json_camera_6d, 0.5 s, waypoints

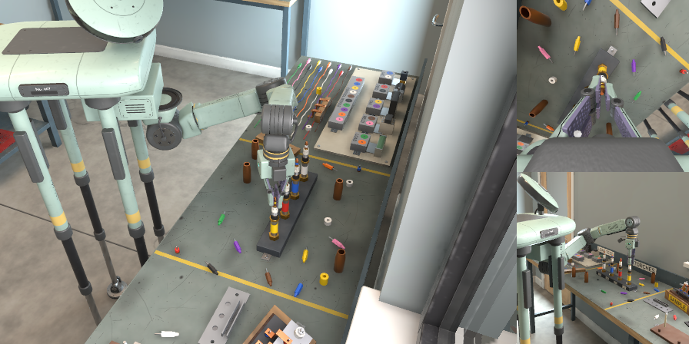R 42 69 1208, 0 77 64, -98 11 -14, 6. Base. Camera 1854, 0 -77 -64
{"arm": {"position": [0.042, 0.069, 1.208], "rotation": [0.178, 0.632, -0.754, -0.984, 0.113, -0.138], "gripper": 0.006}, "base": [0.000, 0.000, 0.000]}

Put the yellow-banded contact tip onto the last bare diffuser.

{"arm": {"position": [0.043, 0.071, 1.209], "rotation": [0.179, 0.632, -0.754, -0.984, 0.114, -0.138], "gripper": 0.018}, "base": [0.000, 0.000, 0.000]}
